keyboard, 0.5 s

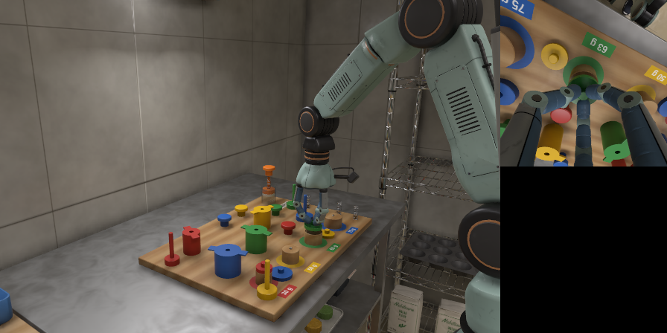R 164 391 931, 0 100 0, -64 0 -77, 9, tips 0 -12 146, 10 6 146, -12 7 146. Base. Camera 477, 0 26 97, 100 0 0

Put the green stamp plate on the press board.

> d1 f9 s1 x9
